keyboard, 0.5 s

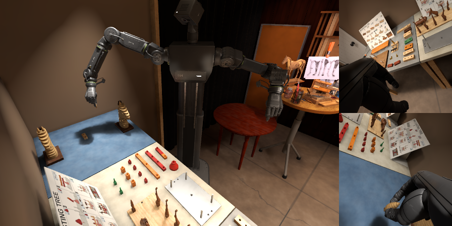R -505 536 1037, 0 100 0, 15 0 -99, 3, tips 13 29 105, 13 50 106, 6 38 54, -9 35 48, -18 35 44. L 470 459 727, 0 100 0, 36 0 93, 15, tips 13 -20 104, 12 -59 105, 5 -36 62, -8 -34 55, -18 -33 50. Base. Camera 789, -1 51 86, 100 2 0

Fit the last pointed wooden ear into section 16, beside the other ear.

R> d2 r1 x3 L> d2 f1 x1
